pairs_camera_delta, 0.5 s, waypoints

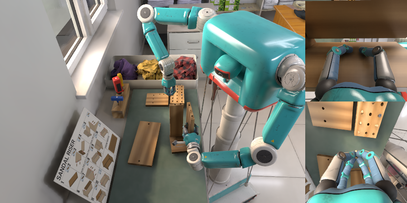R 106 -51 1403, 14 69 71, 74 40 -54, 3, tips 0 -7 123, 8 0 123, 0 9 123, -8 0 123. L 195 129 1222, -1 -68 74, -75 -49 -45, 19, tips 0 18 122, 19 0 122, 0 -14 122, -13 0 122. Base. Camera 1090, -7 -73 -68

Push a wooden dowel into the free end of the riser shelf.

R: position x=-1 y=-1 z=-174 rotation rx=+2.1 ry=+2.1 rz=-1.1 grip=-3 thumb thumb_x=+0 thumb_y=+8 thumb_z=-5 index index_x=-13 index_y=+0 index_z=-7 middle middle_x=+0 middle_y=-13 middle_z=-8 ring ring_x=+13 ring_y=+0 ring_z=-7 | L: position x=+1 y=+3 z=+2 rotation rx=-0.4 ry=+0.1 rz=-0.1 grip=-15 thumb thumb_x=+2 thumb_y=-25 thumb_z=-16 index index_x=-42 index_y=-3 index_z=-44 middle middle_x=+7 middle_y=+39 middle_z=-35 ring ring_x=+35 ring_y=-4 ring_z=-32 | base forward=+0 left=+0 turn_left=+0.0
